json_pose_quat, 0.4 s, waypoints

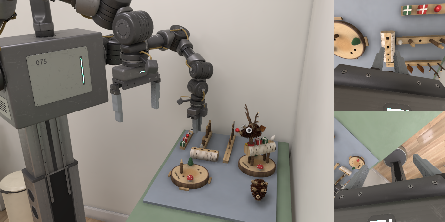R 527 3 1352, 0 0 -100, 0 -100 0, 110. L 254 566 1007, 1 0 -100, -20 98 -1, 23. Base. Camera 1123 -469 1662, -66 64 -38, 70 71 -2
{"right": {"position": [0.527, 0.003, 1.352], "rotation": [0.000, -1.000, 0.000, 0.000], "gripper": 0.110}, "left": {"position": [0.254, 0.566, 1.007], "rotation": [0.004, -0.100, 0.995, -0.002], "gripper": 0.023}, "base": [0.000, 0.000, 0.000]}

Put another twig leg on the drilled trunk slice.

{"right": {"position": [0.527, 0.004, 1.352]}, "left": {"position": [0.200, 0.701, 0.983], "rotation": [0.001, -0.342, 0.940, 0.001]}}
